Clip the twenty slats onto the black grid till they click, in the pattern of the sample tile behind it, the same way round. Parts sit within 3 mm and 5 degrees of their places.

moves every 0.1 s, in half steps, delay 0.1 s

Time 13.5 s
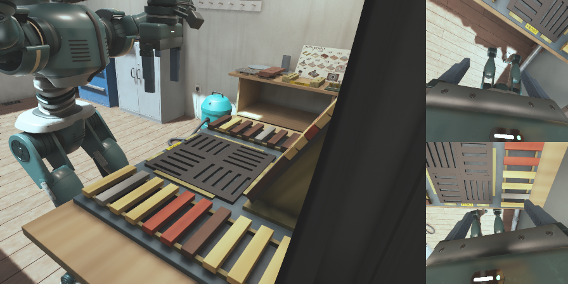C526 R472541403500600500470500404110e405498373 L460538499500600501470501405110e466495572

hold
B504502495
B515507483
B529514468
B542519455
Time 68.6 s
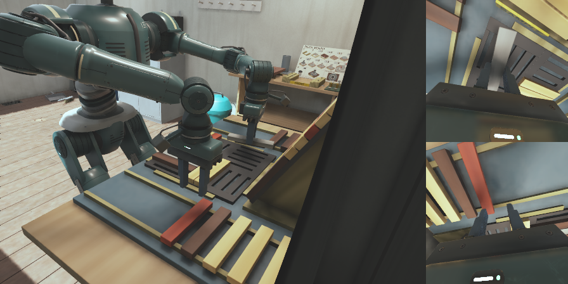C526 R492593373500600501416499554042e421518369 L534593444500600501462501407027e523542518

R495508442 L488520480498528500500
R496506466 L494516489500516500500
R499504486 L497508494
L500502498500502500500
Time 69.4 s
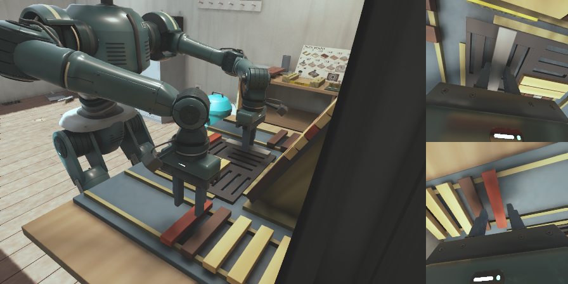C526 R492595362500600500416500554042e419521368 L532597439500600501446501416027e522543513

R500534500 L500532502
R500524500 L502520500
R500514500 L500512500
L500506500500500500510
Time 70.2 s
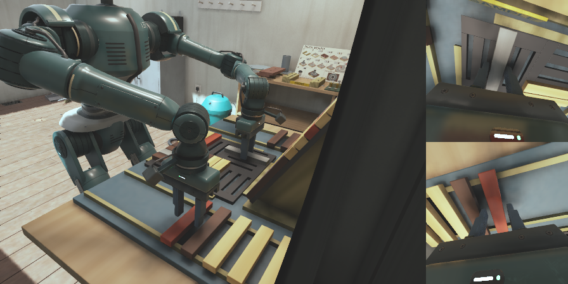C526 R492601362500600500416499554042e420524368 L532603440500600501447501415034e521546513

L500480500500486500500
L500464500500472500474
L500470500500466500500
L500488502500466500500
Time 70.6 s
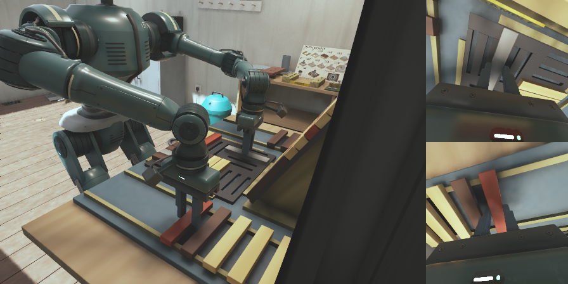C526 R492601362500600501416499554027e420524368 L532598440500600501459501409021e522544513

R500500500500500500492 L500504500500466500500
L500514500500466500500
L500522500500478500500
R500496500 L500526500
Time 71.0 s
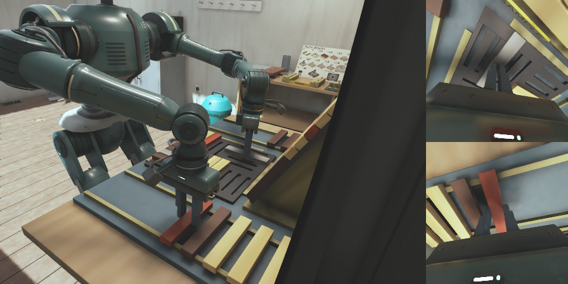C526 R492601362500600501416499554027e420524368 L532600440500600501482501402006e521545513

R500472500 L500528500
R500448502 L500532500
R505458507 L500536500
R511484514 L500530500
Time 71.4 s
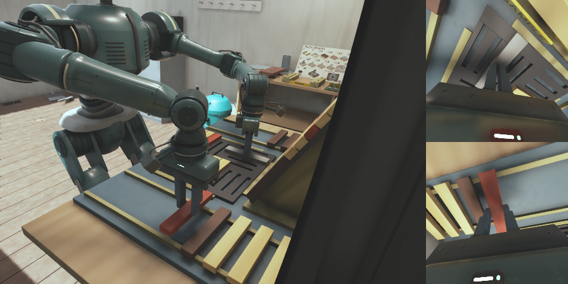C526 R491594362500600501416500554027e419521368 L532601440501600500484500401007e521545513

R515496528 L500504502
R520494539 L500476502500498502536
R521490547 L506462509500486502500e505490505
R522490553 L514462518500470500500e505494517
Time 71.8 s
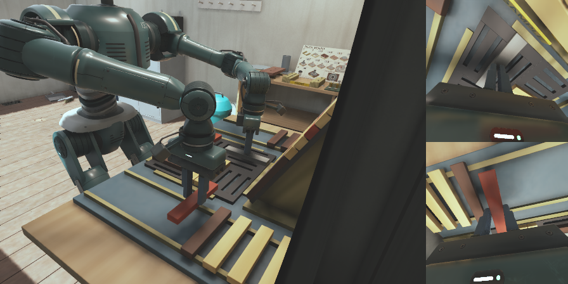C526 R495592369499600501416499554027e421520368 L532598440500600501486501401010e521545513

R522494553 L528476531500464500500
R524498552e527492515 L541482543500462500500
R522500551e530490517 L547488552500462500500
R522500553 L549494556500462500500
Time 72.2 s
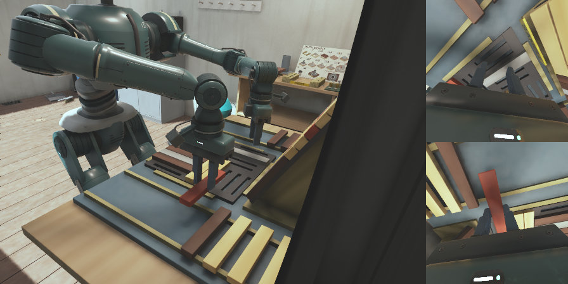C526 R500591380500600501416499554027e426518371 L539593448500600501514501401043e523543519

R522500551 L551500555500462500500
R522502551 L551500553500462500500
R522502551 L551500555500462500500
R522504553 L551502555500462500500
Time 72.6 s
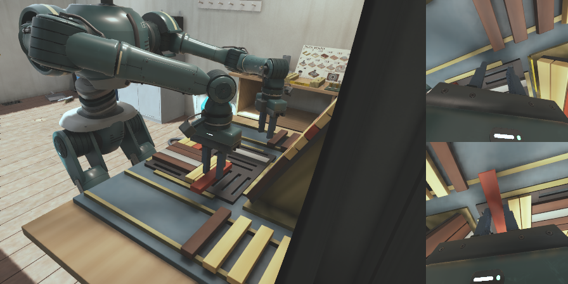C526 R504591392500600501416499554027e432518375 L550592460499600501541501409043e525543529

R522506551 L549502556502462500500
R522510549 L549504554502462500500
R518512543 L544506547500462500500
R515512536 L536508538500462500500
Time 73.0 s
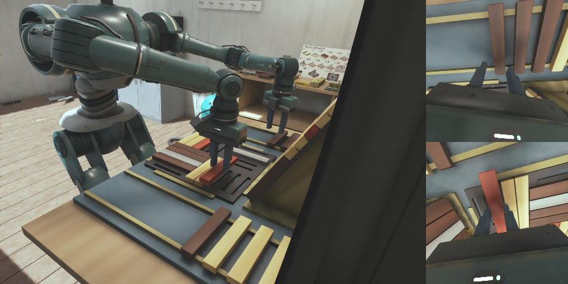C526 R509593403500600501416499554027e439519380 L561593472499600501566501425043e525542536

R511510524 L523508524500462500500
R507508515 L513508514500466500500
R503506506 L505506507500480500500
R500502502498500500500
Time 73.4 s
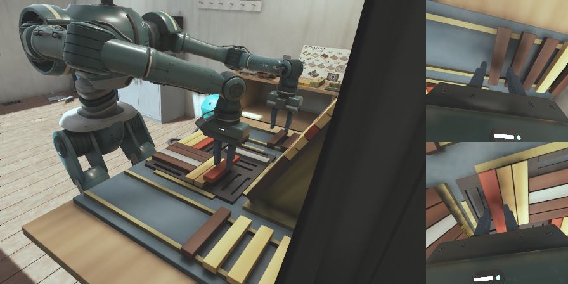C526 R511595408500600501416499554027e442520383 L565595477499600501583501445043e525543539

hold
L500500498500500500500
R500502500 L500504498
R502516498 L502516500
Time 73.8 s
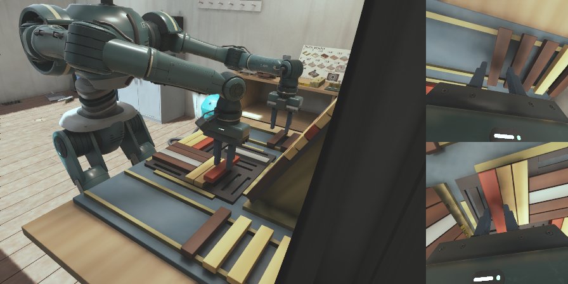C526 R511595408499600500416499554027e443520384 L565595477499600500584501446043e525543539

R502528498 L502530500502500498500
R500526500 L500530500
R500516500 L500524500
R500508500 L500514502
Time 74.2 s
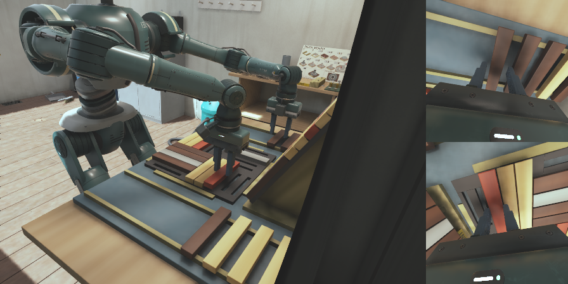C526 R511600407499600500416499554027e443522384 L565600477500600501584500446043e525545539

R500504500500498500510 L500506500
R500502500500500500507
hold
hold
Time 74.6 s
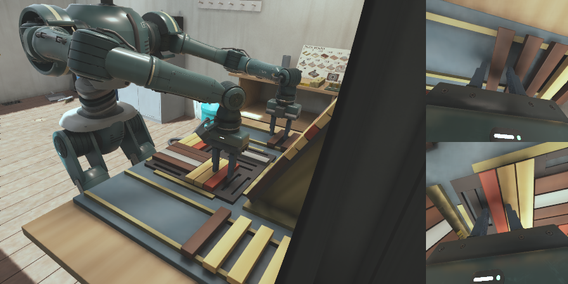C526 R511601407499600500416499554034e443523384 L565602477500600501584500446043e524545539

L500500500500500500478
R500490500
R500478500500500500474
R500480500
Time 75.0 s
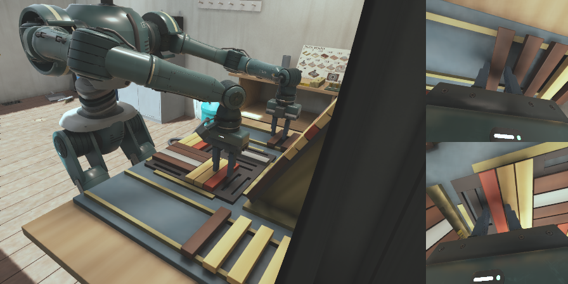C526 R511599407499600500416499554030e443523384 L565602477500600501584501446028e524545539

hold
R500504500
R500512500 L500500500500500500492
R500522500
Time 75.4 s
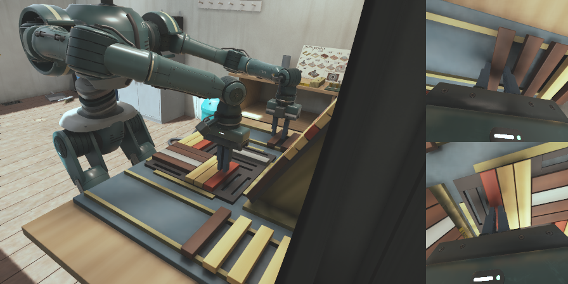C526 R511598407499600500416499554006e443522384 L565602477500600501584501446027e524545539

R500526500 L500496500500502500500
R500528500 L500470500500514500500
R500532500 L500448500500528500500
R500534500 L497458494500536502500
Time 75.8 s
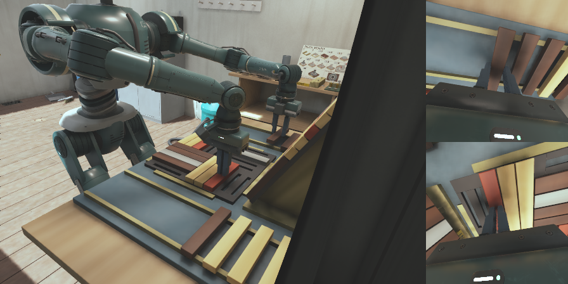C526 R511601407500600500416500554006e443523384 L565597477501600501580500440027e525544539

R498530500 L493480487500538502500
R498504500 L485490476500538500500
R498476498502500502536 L476490470500538500500
R498464488502500500500 L469492467500538500500
